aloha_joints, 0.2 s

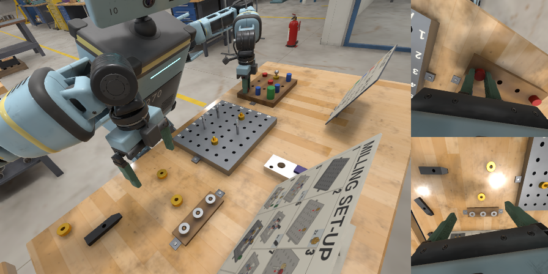R joints 152 73 -100 125 -70 101 -127, 382 -336 172, 0 0 -100, -1 100 0, 110. L joints 135 63 -107 136 -87 83 -105, 367 258 39, -1 1 -100, -7 100 1, 23. Torso joints 364. Base. Camera 691 -524 508, -46 60 -65, 85 50 -15
[2.365, 1.107, -1.864, 2.373, -1.522, 1.456, -1.826, 0.21, 2.658, 1.269, -1.742, 2.186, -1.221, 1.769, -2.209, 1.00, 0.364, 0.000, 0.000, 0.000]

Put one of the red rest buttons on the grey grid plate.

[2.366, 1.107, -1.863, 2.374, -1.519, 1.458, -1.826, 0.10, 2.658, 1.269, -1.742, 2.186, -1.221, 1.769, -2.209, 1.00, 0.364, 0.000, 0.000, 0.000]
